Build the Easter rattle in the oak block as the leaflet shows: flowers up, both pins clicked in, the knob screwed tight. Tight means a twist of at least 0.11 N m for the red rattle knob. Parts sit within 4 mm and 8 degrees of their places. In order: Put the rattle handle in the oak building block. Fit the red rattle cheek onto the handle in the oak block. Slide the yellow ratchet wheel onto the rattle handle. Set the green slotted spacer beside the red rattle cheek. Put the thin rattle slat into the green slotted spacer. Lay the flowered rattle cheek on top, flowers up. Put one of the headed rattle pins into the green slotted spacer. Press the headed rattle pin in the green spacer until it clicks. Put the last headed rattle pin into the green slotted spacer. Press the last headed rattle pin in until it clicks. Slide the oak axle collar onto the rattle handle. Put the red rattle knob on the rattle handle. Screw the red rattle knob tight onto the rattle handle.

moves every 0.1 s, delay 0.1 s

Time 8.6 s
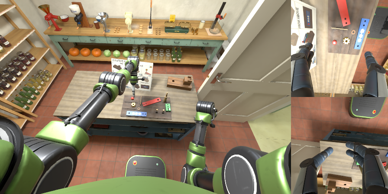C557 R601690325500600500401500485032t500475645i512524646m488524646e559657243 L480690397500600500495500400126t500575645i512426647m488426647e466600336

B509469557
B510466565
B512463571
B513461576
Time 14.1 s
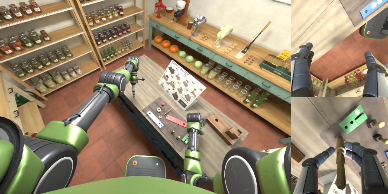C557 R597722322500600500401500485023t500480645i512520646m488520646e556657236 L480690397500600500495500400126t500575645i512426647m488426647e465600336

Ri500495500
Rt500506497i500496498m500496498
Rt500513494i500491496m500491496
Rt500516493i500488495m500488495
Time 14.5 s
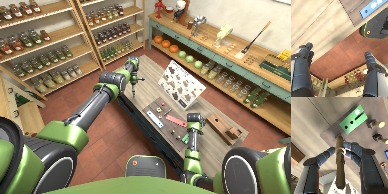C557 R597722322500600500401500485018t500482645i512517647m488517646e556657236 L480690397500600500495500400126t500575645i512426647m488426647e465600336

Rt500515493i500487495m500487495
Rt500515494
Rt500516494i500486495m500486495
Rm500485495
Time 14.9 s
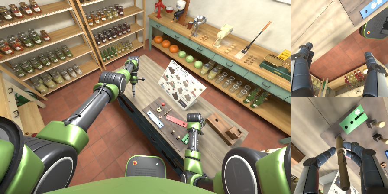C557 R597722322500600500401500485016t500484644i512517646m488517646e556657236 L480690397500600500495500400126t500575645i512426647m488426647e465600335

hold
hold
R499497499
R500493499
R500484499
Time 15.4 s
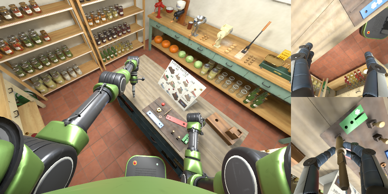C557 R597722322500600500401500485016t500484644i512517646m488517646e556657236 L480690397500600500495500400126t500575645i512426647m488426647e465600336

R503476500
R513471503
R527472508500501500500
R546478515500503501500
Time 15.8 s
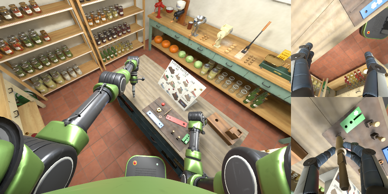C557 R598716323500600500401500485016t500484644i512517646m488517646e556657237 L480690397500600500495500400126t500575645i512426647m488426647e465600336

R561484521500504501500
R571489524500505500500
R576491525500505500500
R578491525500505500500
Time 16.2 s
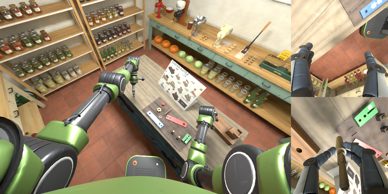C557 R615710329499600500401499489016t500484644i512517646m488517646e561657249 L480690397500600500495500400126t500575645i512426647m488426647e465600336

R578491525500505500500
R577491525500505500500
R574492524500505500500
R564496521501505499500
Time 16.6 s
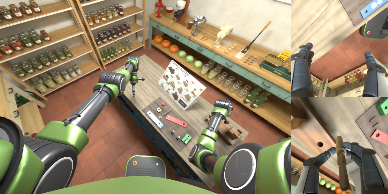C557 R640708337498600500400498495016t500484644i512517646m488517646e574654266 L480690397500600500495500400126t500575645i512426647m488426647e465600335

R550500516501504499500
R531503510
R515504505
hold
